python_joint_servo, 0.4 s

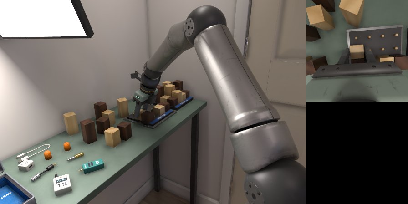R joints 36 41 6 83 12 38 -40, 632 -308 44, 37 1 -93, 2 -100 0, 47. Torso joints 365. Base. Camera 19 384 462, 57 -73 -37, -80 -60 -5
arm.servo_j([0.620, 0.708, 0.113, 1.454, 0.207, 0.670, -0.706])
arm.gripper.move(0.047)
torso.move(0.365)
base.move(0.000, 0.000, 0.000)

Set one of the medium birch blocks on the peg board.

arm.servo_j([0.623, 0.676, 0.111, 1.457, 0.205, 0.699, -0.701])
